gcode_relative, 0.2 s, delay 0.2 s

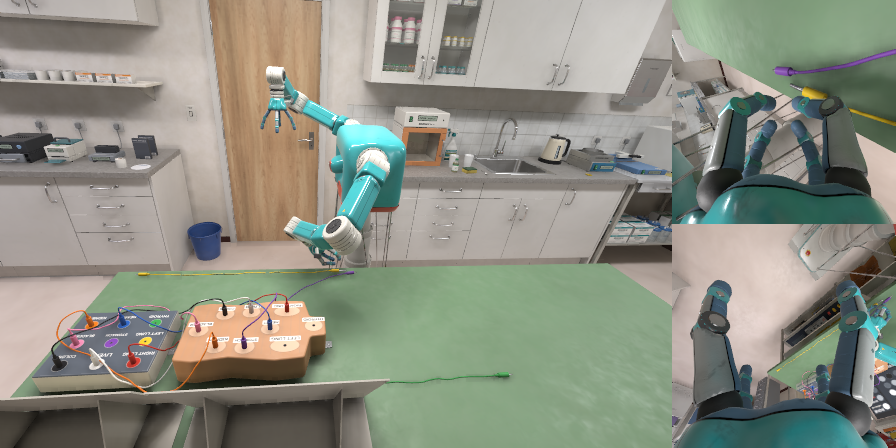R 398 -125 1343, -1 0 -100, 0 100 0, 126, tips 0 -73 123, 72 0 123, 0 72 123, -72 0 123. L 154 303 911, -75 -1 -67, 45 72 -52, 28, tips 0 21 123, 21 0 123, 0 -21 123, -21 0 123. Base. Camera 277 1350 1625, -10 -88 -47, -100 9 5

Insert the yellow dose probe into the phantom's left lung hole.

T2 G91 G1 X-0.5 Y0.2 Z-12.4 A0.0 B0.3 C-0.4 S28.4
